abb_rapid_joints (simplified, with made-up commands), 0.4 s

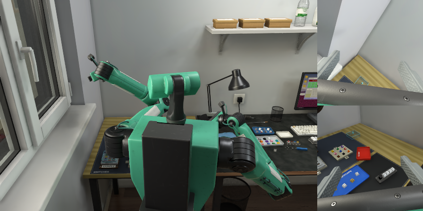R joints 29 34 -19 134 -117 64 -11, 515 -89 245, 51 80 -31, 86 -48 17, 110. L joints 89 -16 37 132 127 109 -37, 458 483 499, 80 48 -36, 59 -75 31, 110. Torso joints 516. Base. Camera -791 -117 924, 89 19 -42, 21 -98 -1
T_ROB_R: MoveAbsJ [28.8,34.2,-19.1,134.4,-116.7,63.8,-10.6], v10, fine, tool0;
T_ROB_R: g_MoveTo 110.0;
T_ROB_L: MoveAbsJ [88.7,-16.4,37.3,132.2,127.2,108.9,-37.1], v10, fine, tool0;
T_ROB_L: g_MoveTo 110.0;
Set_torso [516.5];
Set_base [0.0,0.0,0.0];

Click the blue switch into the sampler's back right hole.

T_ROB_R: MoveAbsJ [28.9,34.2,-19.2,134.4,-116.7,63.8,-10.6], v400, fine, tool0;
T_ROB_L: MoveAbsJ [88.6,-16.4,37.3,132.2,127.2,108.8,-37.1], v400, fine, tool0;
Set_base [3.3,-110.5,-2.8];
